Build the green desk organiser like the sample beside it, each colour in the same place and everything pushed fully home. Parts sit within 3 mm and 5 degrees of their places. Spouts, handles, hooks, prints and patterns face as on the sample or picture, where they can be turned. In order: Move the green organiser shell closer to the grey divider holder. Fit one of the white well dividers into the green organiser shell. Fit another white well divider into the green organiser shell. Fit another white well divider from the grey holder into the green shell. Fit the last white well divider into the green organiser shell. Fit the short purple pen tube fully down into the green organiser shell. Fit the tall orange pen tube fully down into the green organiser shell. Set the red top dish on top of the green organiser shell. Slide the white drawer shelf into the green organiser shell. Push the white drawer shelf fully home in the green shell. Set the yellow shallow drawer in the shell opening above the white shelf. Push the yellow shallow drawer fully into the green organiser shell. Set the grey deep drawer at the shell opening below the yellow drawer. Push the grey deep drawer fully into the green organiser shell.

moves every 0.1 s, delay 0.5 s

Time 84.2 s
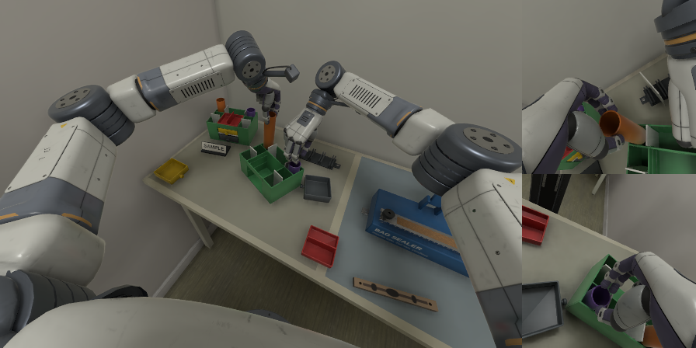C548 R525599359500600500425500434026t515526624i524567625m506568625r490540566l478539560e577553307 L503581387503600500459501409031t516478624i524432625m506432625r490457556l478458551e416550332 E514549

L499519501t501471491i499514496m500513495
hold
hold
hold
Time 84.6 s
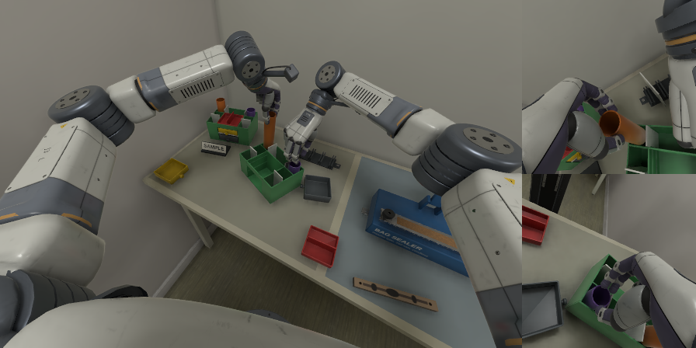C548 R525599359500600500425500434026t515526624i524567625m506568625r490540566l478539560e577553307 L503581387504600500459501409031t516478624i524432625m506432625r490457556l478458551e416550332 E514549

L498506501t501485496i499507498m500507498
L499500501t501500500i500500501m500501500
L500493500t500502500i500497500m500498500
L500486498t500503500i500495500m500496500
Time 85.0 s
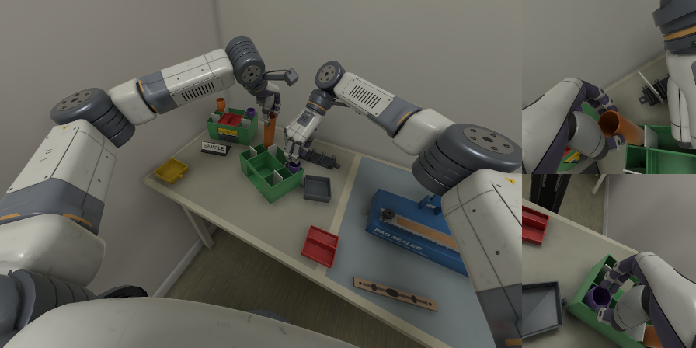C548 R525599359500600500425500434026t515526624i524567625m506568625r490540566l478539560e577553307 L503583387504600500458501409031t516478624i524433625m506432624r490457556l478458551e416551332 E514549

L500481497501500501500t500503500i500493500m500494500r500501502l500501501
L500484496502500503500t499503500m500494501r500504503l501503503
L501491498t499501500i499496500m500496501r500501505l501502505
Lt499499500i499499500r500501504
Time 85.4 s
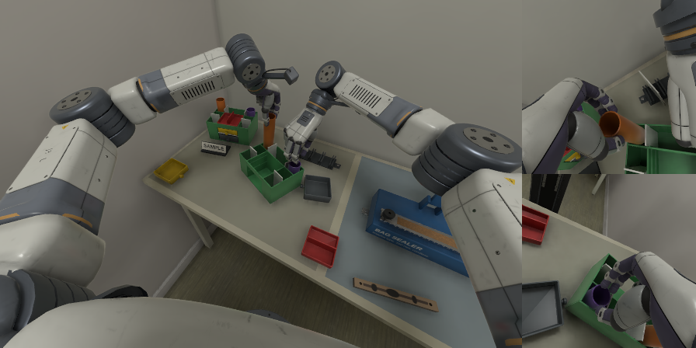C548 R525599359500600500425500434026t515526624i524567625m506568625r490540566l478539560e577553306 L503582386503600499459500409033t516480624i525432625m507432624r490457556l478458551e416550331 E514549

Lr500498505l500500502
Lr500501505l500499503
Lt500493500i500506500m500506500r500501505l500500504
L499501500t500488500i500512500m500512500
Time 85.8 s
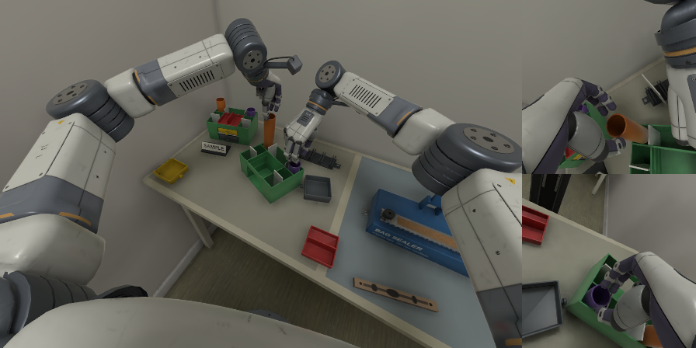C548 R525599359500600500425500434026t515526624i524567625m506568625r490540566l478539560e577553307 L503576385500600500459500409043t516483625i525425626m507425625r490459558l478460553e417548332 E514549

L498501500t500488500i500512500m500512500
L498502500t500496499i500503499m500502499
Lt502482494i499509497m499508496r500500498l500500498
Lt500497499i500503499m500503499r500500499l501500500
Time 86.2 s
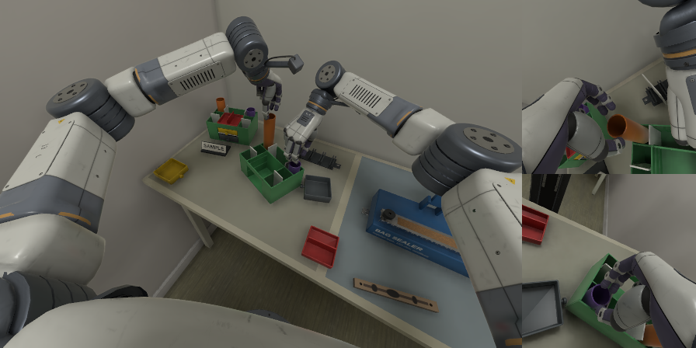C548 R525599359500600500425500434026t515526624i524567625m506568625r490540566l478539560e577553306 L503576385500600500459500409043t515482624i524425625m507424625r490459564l478460557e417547332 E514549

L500501500t502482494i499511498m499511497r500500498l500500499
Lt503475488i498514495m499514494r500500497l500500497
L500502500t499505503i500498502m500498502r500500501l500500501
L500505500t499502502i500500501m500499502r500500501l500500501
